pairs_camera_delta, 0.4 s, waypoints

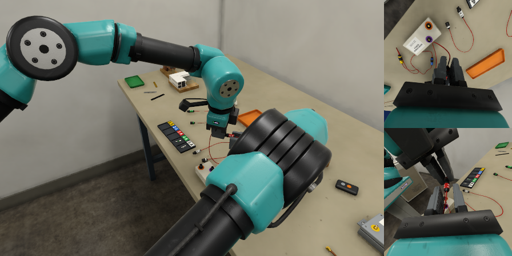R 126 37 737, -94 -18 29, 34 -48 80, 23. L 80 11 738, 3 68 74, 33 -70 63, 11. Camera 600, -4 -81 -59

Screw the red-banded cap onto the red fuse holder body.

R: position x=+3 y=-9 z=+5 rotation rx=+46.8 ry=+9.4 rz=-14.5 | L: position x=+0 y=+0 z=+0 grip=-11
